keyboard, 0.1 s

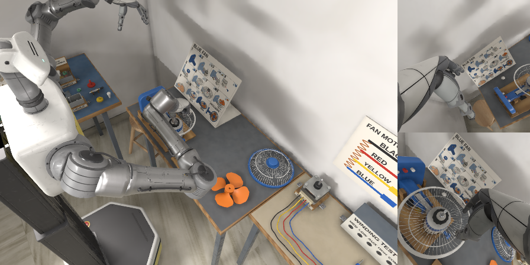R -77 958 874, 0 100 0, 59 0 81, 32, tips 13 17 134, 17 84 135, 7 47 78, -10 43 69. L -283 645 1143, 0 100 0, -83 0 -56, 104, tips 9 10 133, 25 -112 135, 7 -113 135, -11 -113 131. Base. Camera 1959, 1 77 63, 100 -1 0

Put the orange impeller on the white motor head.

R> d18 f3 s21 q6 x1 ring 0 0 1 L> s1
